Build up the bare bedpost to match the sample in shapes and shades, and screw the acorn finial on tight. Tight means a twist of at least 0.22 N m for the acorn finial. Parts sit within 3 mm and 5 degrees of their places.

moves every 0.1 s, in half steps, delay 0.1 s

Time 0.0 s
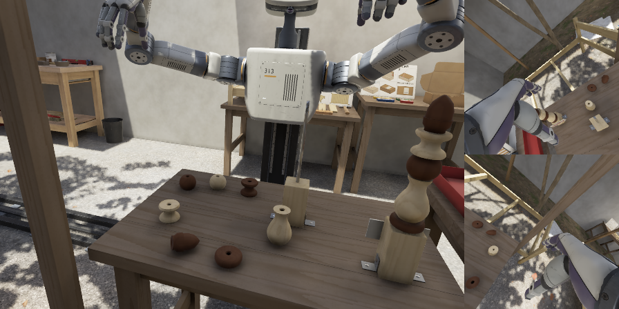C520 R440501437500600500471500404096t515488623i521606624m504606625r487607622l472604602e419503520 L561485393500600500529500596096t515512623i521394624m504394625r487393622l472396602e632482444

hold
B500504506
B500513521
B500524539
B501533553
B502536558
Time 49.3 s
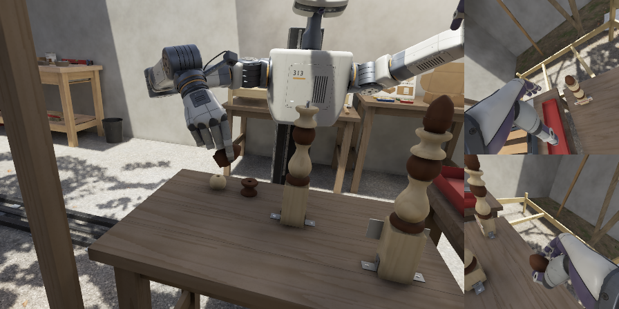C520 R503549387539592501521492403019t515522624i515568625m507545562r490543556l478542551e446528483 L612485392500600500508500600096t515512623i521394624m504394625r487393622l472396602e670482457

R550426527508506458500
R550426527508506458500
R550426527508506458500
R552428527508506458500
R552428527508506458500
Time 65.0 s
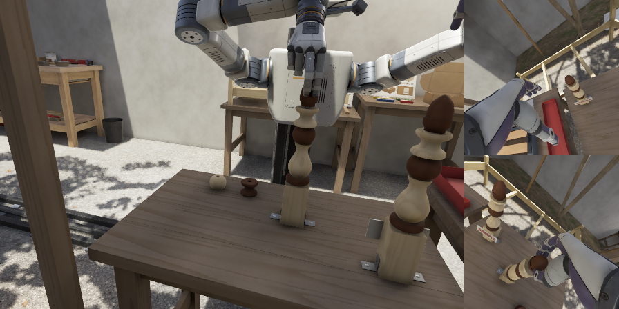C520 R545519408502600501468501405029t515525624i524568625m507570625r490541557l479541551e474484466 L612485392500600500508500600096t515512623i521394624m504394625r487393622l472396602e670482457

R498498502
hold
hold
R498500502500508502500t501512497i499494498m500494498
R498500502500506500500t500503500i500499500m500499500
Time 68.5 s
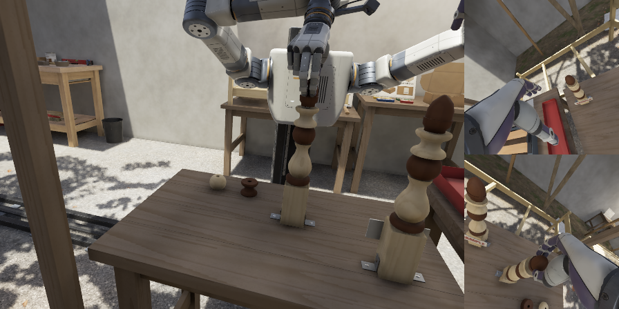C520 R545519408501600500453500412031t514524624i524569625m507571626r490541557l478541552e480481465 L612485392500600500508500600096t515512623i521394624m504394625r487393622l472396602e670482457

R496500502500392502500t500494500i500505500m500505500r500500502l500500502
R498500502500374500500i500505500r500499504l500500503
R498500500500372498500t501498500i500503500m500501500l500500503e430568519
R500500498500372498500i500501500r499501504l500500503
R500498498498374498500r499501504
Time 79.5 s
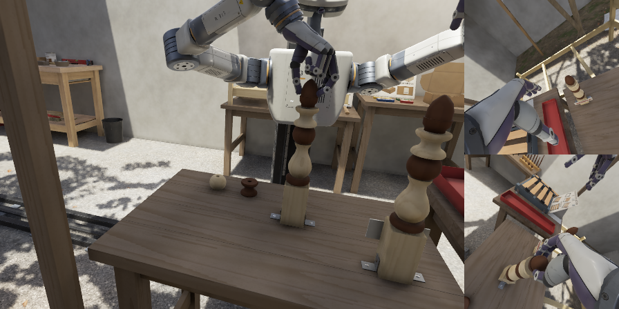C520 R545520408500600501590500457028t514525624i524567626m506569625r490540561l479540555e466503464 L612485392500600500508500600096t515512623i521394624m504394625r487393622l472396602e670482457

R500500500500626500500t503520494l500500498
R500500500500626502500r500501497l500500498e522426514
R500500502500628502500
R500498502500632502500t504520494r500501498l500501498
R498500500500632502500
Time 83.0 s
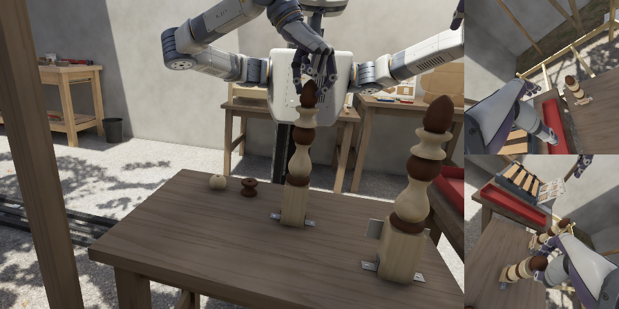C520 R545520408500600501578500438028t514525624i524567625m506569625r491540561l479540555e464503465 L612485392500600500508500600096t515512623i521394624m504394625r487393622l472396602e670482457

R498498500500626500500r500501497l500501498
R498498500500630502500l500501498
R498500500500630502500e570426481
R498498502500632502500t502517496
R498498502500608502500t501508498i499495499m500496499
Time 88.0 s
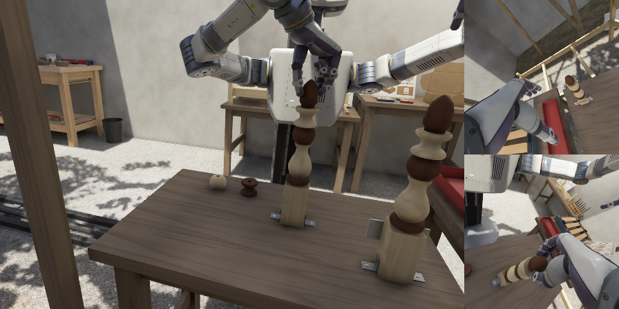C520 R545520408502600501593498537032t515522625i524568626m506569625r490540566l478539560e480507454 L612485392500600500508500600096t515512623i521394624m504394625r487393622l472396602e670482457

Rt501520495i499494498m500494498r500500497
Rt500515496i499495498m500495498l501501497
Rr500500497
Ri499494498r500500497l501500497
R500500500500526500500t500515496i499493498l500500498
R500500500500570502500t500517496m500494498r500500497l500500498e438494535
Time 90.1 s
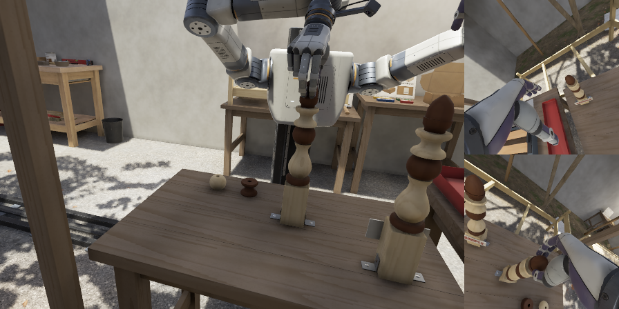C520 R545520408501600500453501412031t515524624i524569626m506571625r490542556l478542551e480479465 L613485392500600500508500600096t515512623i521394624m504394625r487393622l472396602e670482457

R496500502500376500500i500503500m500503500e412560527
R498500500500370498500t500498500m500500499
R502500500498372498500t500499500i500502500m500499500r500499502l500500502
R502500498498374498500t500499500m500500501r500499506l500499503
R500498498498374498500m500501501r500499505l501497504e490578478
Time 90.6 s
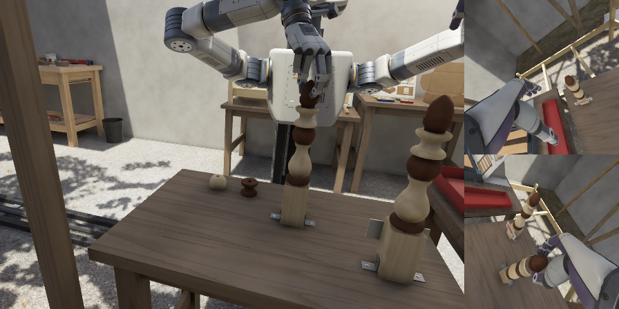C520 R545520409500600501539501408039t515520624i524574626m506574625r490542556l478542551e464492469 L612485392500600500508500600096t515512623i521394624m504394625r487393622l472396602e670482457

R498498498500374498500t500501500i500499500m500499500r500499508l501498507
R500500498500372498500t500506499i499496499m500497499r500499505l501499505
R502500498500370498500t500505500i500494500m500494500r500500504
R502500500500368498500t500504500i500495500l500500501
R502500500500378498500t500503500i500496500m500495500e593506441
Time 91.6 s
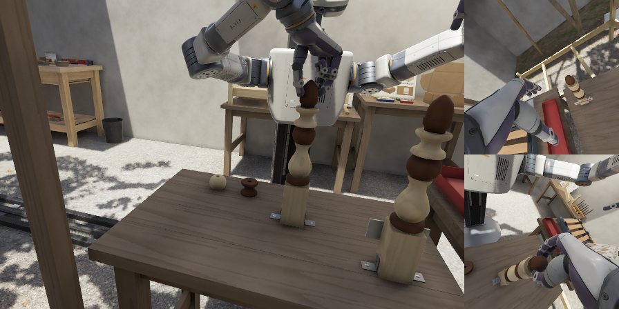C520 R545520408500600500593499536030t515523624i523567625m506568624r490540565l479539558e480508454 L612485392500600500508500600096t515512623i521394624m504394625r487393622l472396602e670482457

R500500500500630500500i499491498m499491498r500500497l501501497
R500500500500630500500t504519495m499490497
R500500500500622500500t504514497i499493499m500492498l500500499
R500500500500588498500t501505499i499498499m500498499r500500501l500499501e478460530
Rt501499500i500501500m501501500
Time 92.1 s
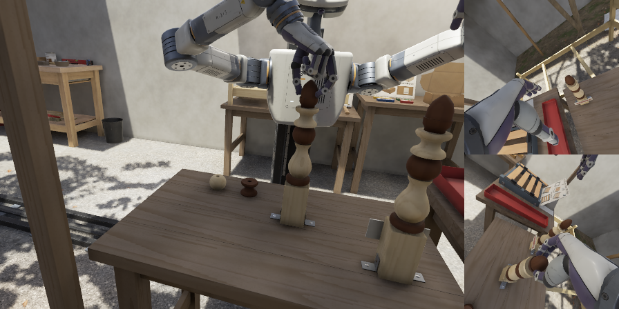C520 R545520408500600501586500450028t512525624i524567625m506569625r490540561l479540554e464503466 L612485392500600500508500600096t515512623i521394624m504394625r487393622l472396602e670483457

R498500500500476500500t502497500i500504500m500503500
R498500500500420502500t502500500i499500500m500500499
R500502498500384500500t501499500i500501500m500501500
R500502498500374498500t502505500i499495500r500500504l500500504
R502500500500370498500i500499500e577520441
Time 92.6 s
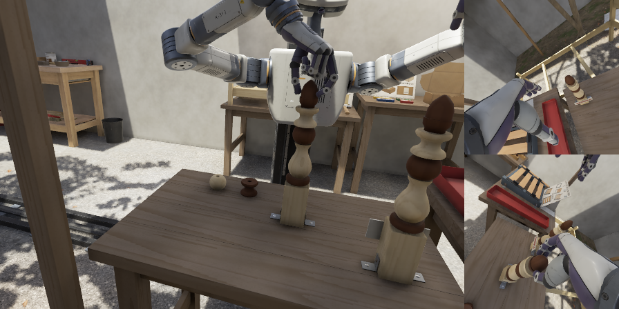C520 R545520408500600501592500460033t513523624i524570625m506572625r490540562l479539556e465504464 L612485392500600500508500600096t515512623i521394624m504394625r487393622l472396602e670482457

R500500500498372498500t502503500i499498500m500498500
R502500500498404500500t501510498i499495499m499494499r500500499l500501499
R502500500500444500500t501517495i499492497m499491497r500500497l501500497
R502500500500478502500t500520494i499491497l501500497
Rt498521494i499491498m500492497r500500497l501501497
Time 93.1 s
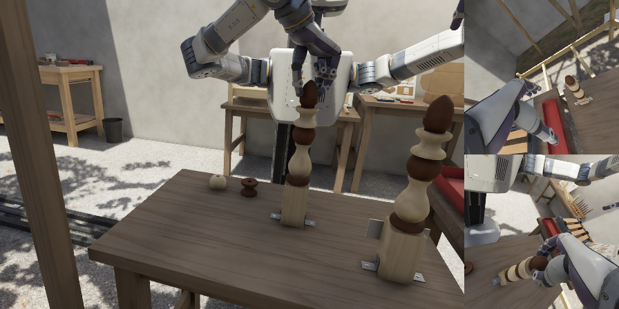C520 R545520408501600500591499542029t518524624i523567625m506569625r490540564l479539558e482507453 L612485392500600500508500600096t515512623i521394624m504394625r487393622l472396602e670482457

Rr500500497l501500498
Rt497519494l500500498
Rr500500497l500500498
R504500500500510500500t497527491i498488497m500488496l500500498
R504500500500530500500t498531489i498486496m500486495r500501497l500501498
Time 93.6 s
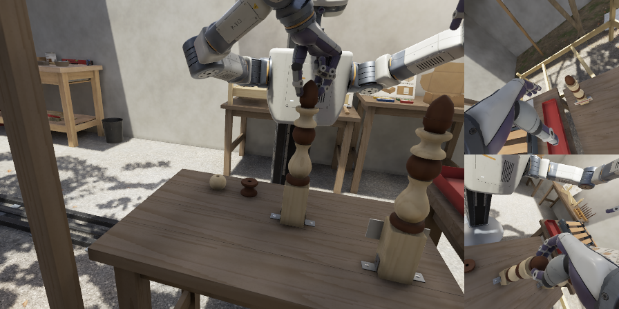C520 R544520409501600501589499545028t518525624i524567625m506569625r490540560l479540554e483507453 L612485392500600500508500600096t515512623i521394624m504394625r487393622l472396602e670482457

R504500498500550500500t498532488e456500523
R504500498500562502500l500501499
R504500496500564502500r499501499l500501499
R504500494498566502500t504532488m500485494
R502500494498558500500e460490528
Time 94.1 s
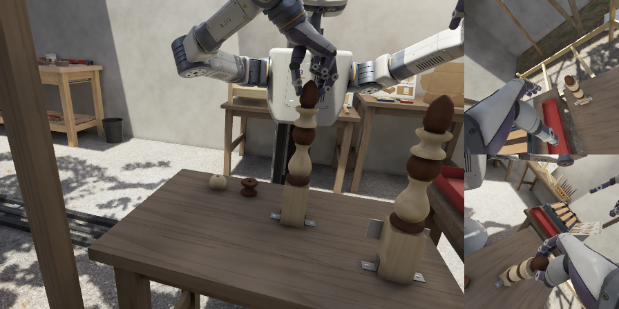C520 R545520409500600501600499507026t511526624i524564625m506569625r490541557l478541552e474507457 L612484393500600500508500600096t515512623i521394624m504394625r487393622l472396602e670482457

R502500492498546500500t507532488i498489496r500501499l500501499
R502500492500532500500
R502500492500526500500
R500500492498524500500t510532488m498484494r500501499
R500500492498526500500
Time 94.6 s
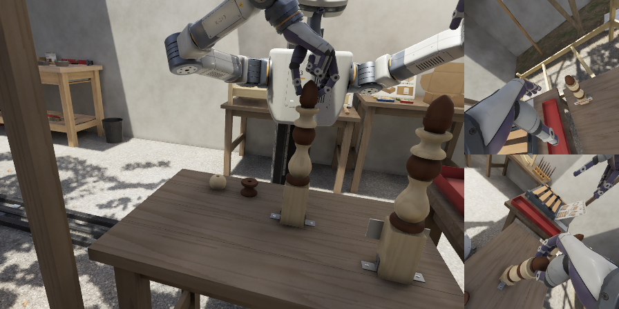C520 R545520409501600501598499479026t509526624i525564625m507570625r490542556l478542551e468506462 L612484393500600500508500600096t515512623i521394624m504394625r487393622l472396602e670482457

R500500492498526500500
R500500492500524500500t511532488
R500500492500524500500
R498500492500524500500
R498500492498526502500e490484512
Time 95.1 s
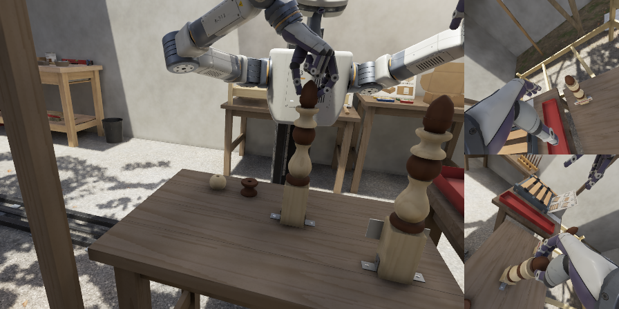C520 R545520409501600501593499463026t511526624i525564625m506570625r490543555l478542550e465505464 L612484393500600500508500600096t515512623i521394624m504394625r487393622l472396602e670482457

R498500492498526502500t512532488e492480512
R500502498500498500500e500500500
Re504512494
hold
hold
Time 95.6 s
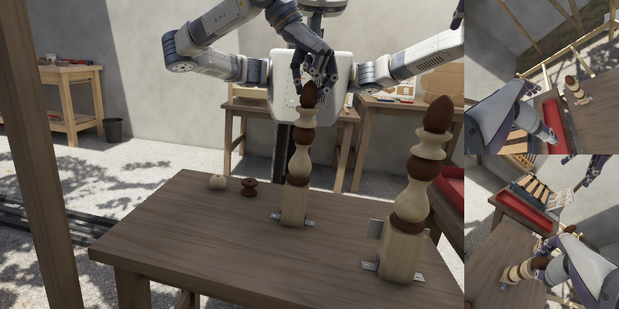C520 R545520409501600501592499461025t514527624i525564625m506570625r490543555l478542550e465505465 L612485392500600500508500600096t515512623i521394624m504394625r487393622l472396602e670482457

hold
R500502498500518500500
R500502496500534500500
R500502498500546500500
R498502496500548502500t506529488i497489496m499482493
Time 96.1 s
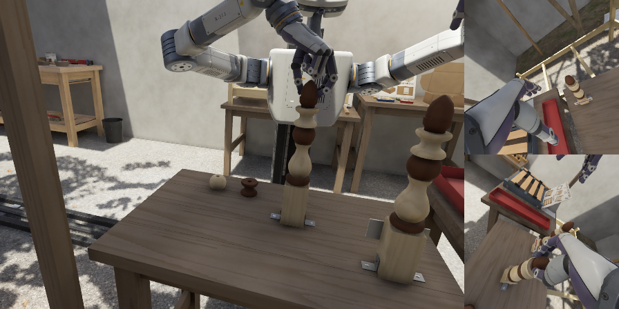C520 R546520410501600501587500450021t520530623i524562624m506570625r490543555l478542550e464504465 L612485393500600500508500600096t515512623i521394624m504394625r487393622l472396602e670482457

R494500492500548502500t497523491i497488497m499478492
R488502492500546500500t493511496m500483494
R484500494500532500500t492505499i499492498m500485495
R482502496500518500500t493505499
Rt492500501i500495498m499488496
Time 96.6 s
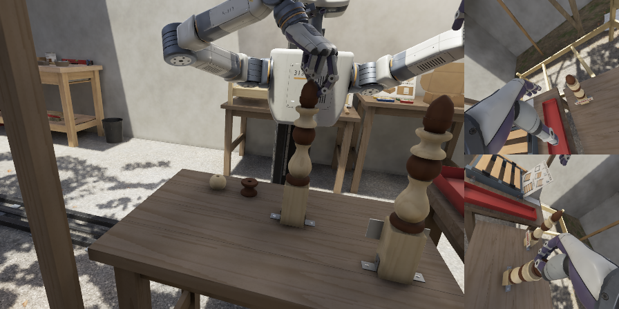C520 R548520410502600501568500427000t525549617i522557624m506567625r490543555l478542550e463501467 L613485392500600500508500600096t515512623i521394624m504394625r487393622l472396602e670482457

Rt492495503i500498500m499491498
Rt491491504i501500500m500493498
R494502500500500500500t491490504
hold
Rt491493503i500497500m499491498
hold
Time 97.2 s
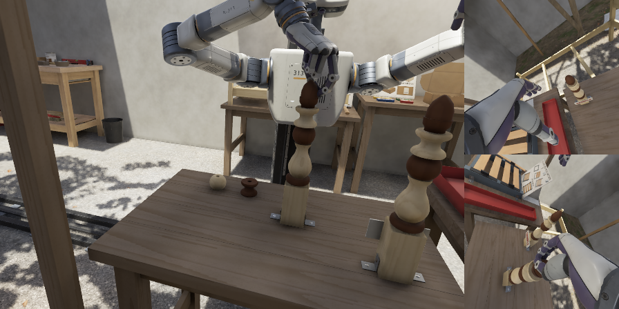C520 R548520410502600501568500426001t524547619i523559624m507566626r490543555l478542550e464500467 L612485392500600500508500600096t515512623i521394624m504394625r487393622l472396602e670482457

R498500500500500500500
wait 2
R492502500t494497501i500498499m500493497
hold
R498500500500500500500
Rm499494498
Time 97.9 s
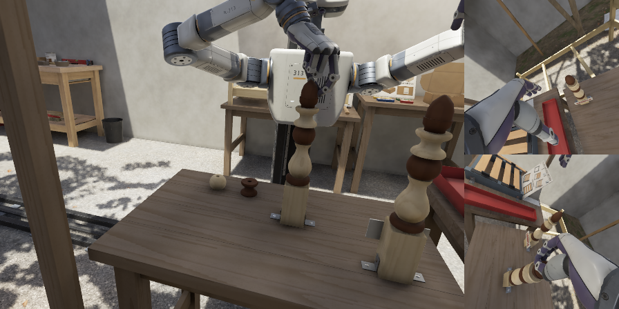C520 R549520410502600501568499427000t521545620i524557624m507563626r490543555l478542550e464500467 L612485392500600500508500600096t515512623i521394624m504394625r487393622l472396602e670482457

hold
Rt496498501
hold
R484502498500508502500t496495502i500501500m500498499r500500501l500499501
R472506494500516502500t495484503i501510501m500506500r500497503l500500503
R470506494500508502500t495474504i501516501m500513500r500498506l501497506
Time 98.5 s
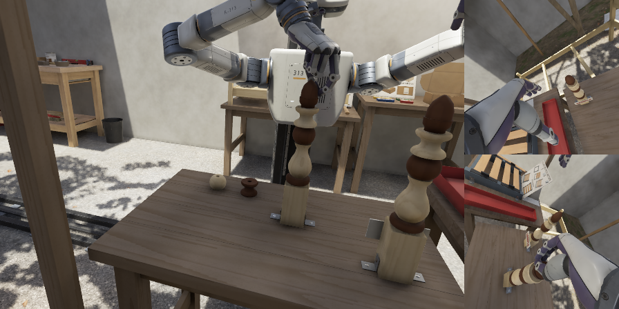C520 R549520410502600501567500426001t521544621i524558624m506563626r490543556l478542551e464500466 L612485392500600500508500600096t515512623i521394624m504394625r487393622l472396602e670482457

R474506494500492502500t493471504i500518501m500513500r500498509l501498505
R482506494500484502500t490472502m500511499
R494504496500488500500t495488500m500505500l500500502
R504500500t499498500m500501500l500500502
Rt501503500m500499500
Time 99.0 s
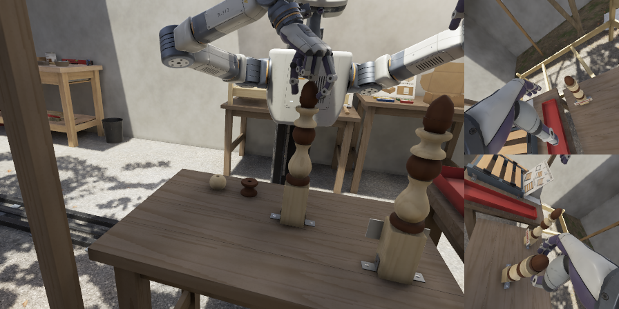C520 R545521409501600502570500428051t514512624i524577625m506579625r490540565l478540557e463501467 L612485392500600500508500600096t515512623i521394624m504394625r487393622l472396602e670482457

Rl500500502
Rt501503500i500499500
R498500496498498502500t501509499i499496499m500496499r500500499l501500500
R498498496496498504500t500507500i500493500m500493500r500500501l501500500
Rt500511500i500488500m500489500
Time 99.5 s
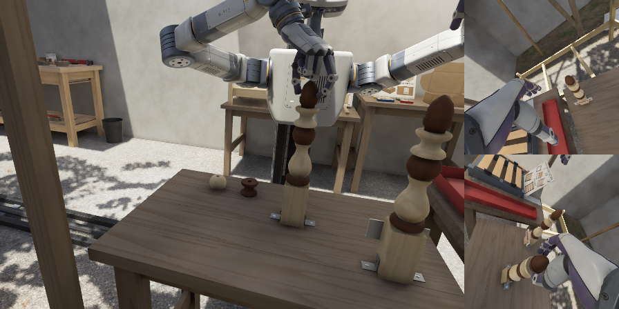C520 R545521409501600501570500429040t515520624i523574625m506576625r490540565l479539559e463501467 L612485392500600500508500600096t515512623i521394624m504394625r487393622l472396602e670482457

Rt500509501i500490501m500489501r500500501
Rt500505499i500498499m500498499r500500499
Rt501517495i499494497m500494497r500500497l500500498
Rt503528489i498488495m499488494
Rt503529489i498486496m499486495r500500497l501500497
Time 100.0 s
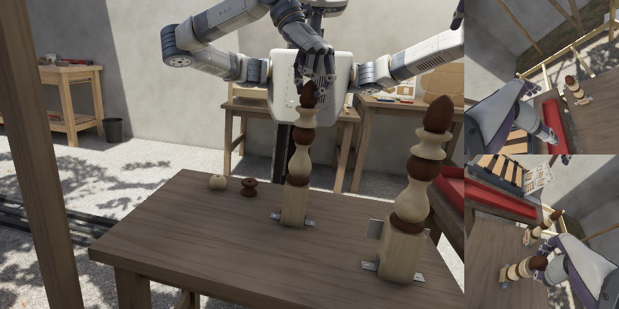C520 R545520408500600500571500429029t516526624i524569625m507570625r490540565l479540558e463501467 L612485392500600500508500600096t515512623i521394624m504394625r487393622l472396602e670482457

R500500498500504500500t502530489i498483496m499484494r500500497
R500500498500510500500r500500497l501501498
R500500498500522500500r500500497l500500498
R500500498500532500500r500500497l500500498
R498500498500540500500
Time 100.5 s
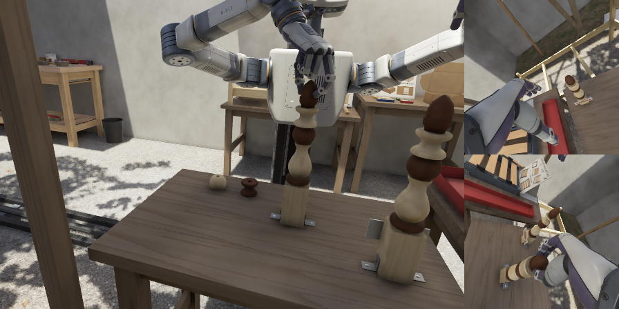C520 R545520409500600500564500423027t514526624i524567625m506570625r490540560l479540555e463501467 L612485392500600500508500600096t515512623i521394624m504394625r487393622l472396602e670482457

R498500498500544500500t506531488i497486495r500501497l500501498e506472506
R496500496500548500500
R496500496500548500500t510530489m499483494l500501498
R496500498500548500500
R496500498500544500500t513530489r499501499l500501499
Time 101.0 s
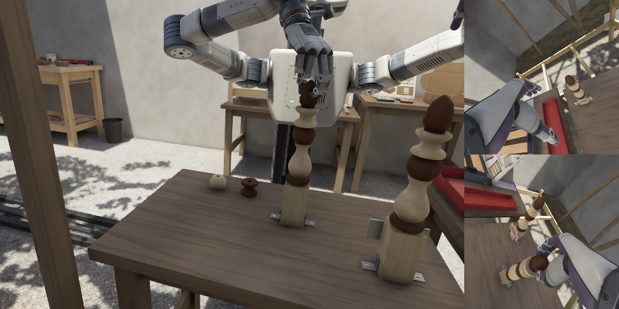C520 R545520409500600500535500406026t508527623i525566625m506570625r490540557l479541552e465495468 L612485392500600500508500600096t515512623i521394624m504394625r487393622l472396602e670482457

R496500498500530502500
Rt516530489i497486496r500502499
hold
R496500498500504500500t518531488
hold
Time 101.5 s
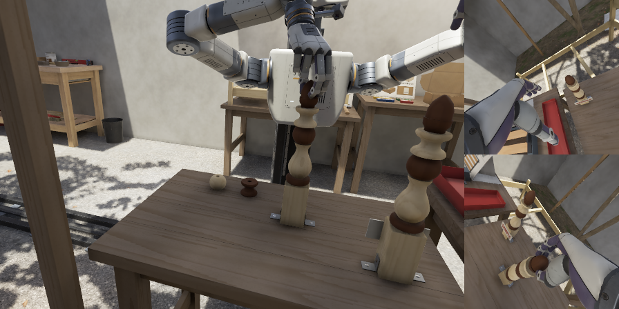C520 R545520408500600500520500402026t508527623i526566625m506570625r490542556l478542551e467493467 L612485392500600500508500600096t515512623i521394624m504394625r487393622l472396602e670482457

hold
R496498498t514528490m499485494
Rt508513497i498494498m500493498
R496496498t500499500i500501500m500501500
R496492498t500497500i500503500m500503500
R498480500t500496500i500504500m500505500
R500464502t502487500i500512500m500512500r500498502l500499501
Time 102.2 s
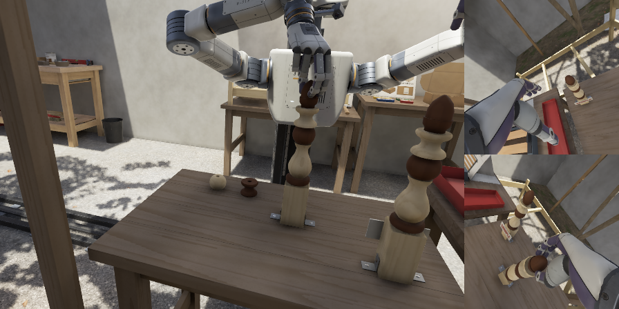C520 R545520408500600500519500402031t508525624i526569625m506571625r490542556l478542551e467492467 L612485392500600500508500600096t515512623i521394624m504394625r487393622l472396602e670482457

R500438510t504486500i498515500r500498506l500499503
R498418522t505490501i498510500m500506500l500499504e508460514
R491414548i498503500l501497504e498456526
R485424572t503500500r500500502l501498504e486462536
R483442578r500500502e478474536
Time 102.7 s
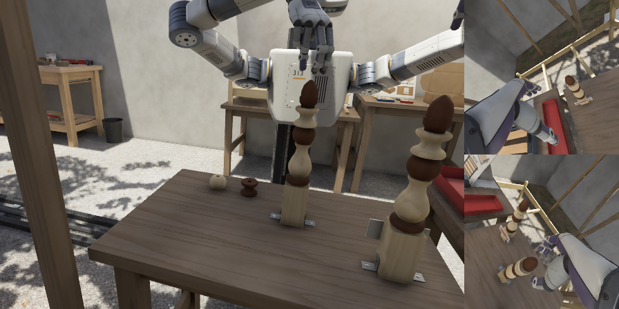C520 R544506412500600500518500402057t513511624i524583625m506582625r490540562l478540555e468486470 L612485392500600500508500600096t515512623i521394624m504394625r487393622l472396602e670482457

R485458568t501500500e482480530
R492476542r500500502l500500502
R496490520r500500502
hold
R500500500r500500501
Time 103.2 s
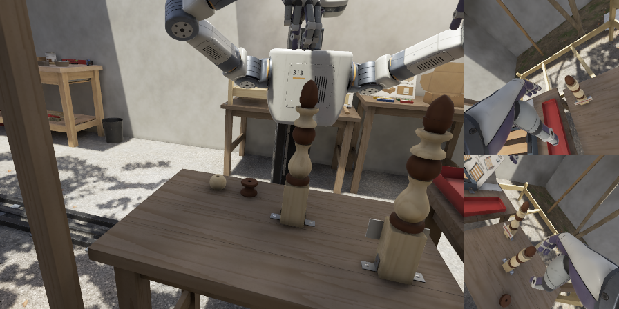C520 R541497425500600499518499402056t515511624i524582625m506582625r491540565l479539559e465482476 L612485392500600500508500600096t515512623i521394624m504394625r487393622l472396602e670482457

R500500500
hold
hold
R500500500
hold
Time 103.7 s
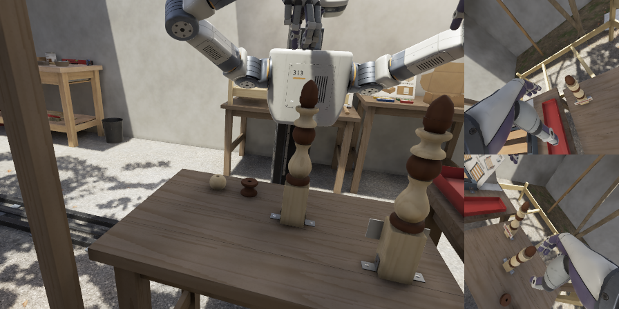C520 R541497425500600500518500402056t515511624i524582625m506582625r491540565l479539559e465481476 L612485392500600500508500600096t515512623i521394624m504394625r487393622l472396602e670482457

hold
hold
hold
hold
hold
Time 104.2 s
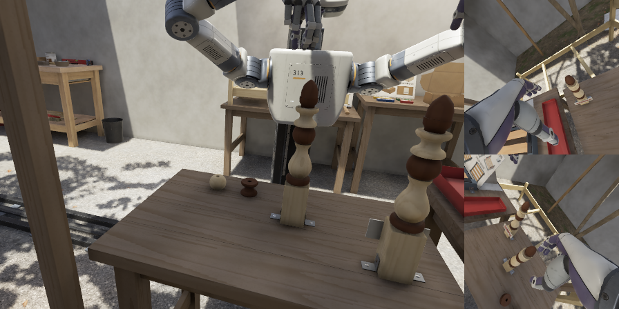C520 R541497425500600500518500402056t515511624i524582625m506582625r491540565l479539559e465481476 L612485392500600500508500600096t515512623i521394624m504394625r487393622l472396602e670482457

done
